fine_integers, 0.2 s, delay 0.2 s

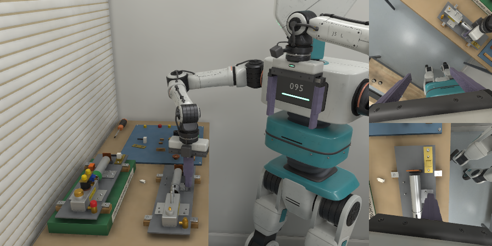R 436 -200 35, 0 0 -100, -58 82 0, 0. L 291 78 325, 0 0 -100, 0 -100 0, 128. Base. Camera 1098 562 664, -60 -71 -37, -76 65 0
43632,-19990,3527,9553,-29922,42,0,29086,7758,32456,31415,-8,11,12800,0,0,0

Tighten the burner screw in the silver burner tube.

43673,-19997,2633,3209,-31217,-3,0,29083,7771,32357,31415,0,0,12800,-2,0,-3
